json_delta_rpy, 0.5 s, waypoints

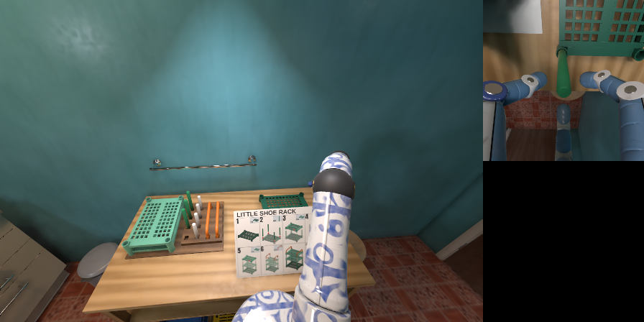R 563 -315 202, 3 -2 -100, 88 -48 3, 45, tips 0 -30 147, 26 15 146, -26 15 146. Base. Camera 28 144 826, 83 -7 -56, -8 -100 0

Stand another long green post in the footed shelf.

{"arm": {"position": {"x": 5.8, "y": 69.8, "z": 60.0}, "rotation": {"roll": -0.1, "pitch": -0.2, "yaw": 5.5}, "grip": 0.32, "thumb": {"thumb_x": 0.0, "thumb_y": -0.1, "thumb_z": -0.1}, "index": {"index_x": -0.2, "index_y": 0.3, "index_z": 0.0}, "middle": {"middle_x": 0.1, "middle_y": 0.2, "middle_z": 0.0}}, "base": {"forward": 0.1, "left": 0.3, "turn_left": 0.0}}
